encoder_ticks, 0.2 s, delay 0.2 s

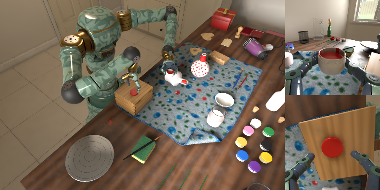R joints 95 43 -70 118 94 -106 -96, 368 -110 880, 0 -1 -100, -99 15 0, 50, tips 0 -30 96, 0 30 97. L joints 105 59 -119 121 -77 -24 -112, 453 55 895, 58 -81 0, -81 -58 -1, 28, tips 0 19 96, 0 -20 96. Torso joints 229. Camera 751 -527 1463, -41 52 -75, 79 62 0
3125,2538,1248,3394,3121,837,950,50,0,-30,96,0,30,97,3246,2719,694,3426,1171,1775,774,28,0,19,96,0,-20,96,229

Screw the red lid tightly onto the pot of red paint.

3131,2549,1193,3400,3104,892,885,50,0,-31,96,0,31,97,3246,2719,694,3427,1171,1776,774,13,0,-10,80,0,20,69,229
